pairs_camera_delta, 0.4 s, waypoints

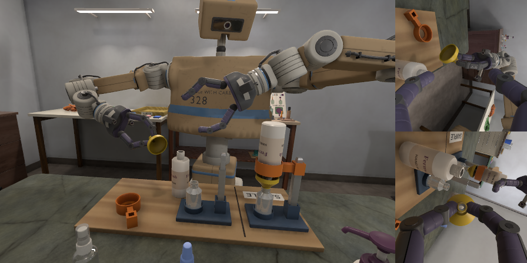R -130 19 530, 87 44 -24, 42 -90 -10, 8, tips 0 -12 146, 0 13 146. L -5 -47 476, -89 43 14, -45 -89 -13, 72, tips 0 45 146, 0 -44 146. Base. Camera 325, 3 -97 -23

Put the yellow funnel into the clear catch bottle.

R: position x=+38 y=-29 z=-15 rotation rx=-35.8 ry=-9.8 rz=-1.4 grip=-8 thumb thumb_x=+0 thumb_y=+9 thumb_z=-3 index index_x=+0 index_y=-14 index_z=-5 | L: position x=+0 y=+0 z=+0 rotation rx=-0.2 ry=+0.1 rz=+0.1 grip=+1 thumb thumb_x=+0 thumb_y=+0 thumb_z=+0 index index_x=+0 index_y=+0 index_z=+0 | base forward=+0 left=+0 turn_left=+0.0
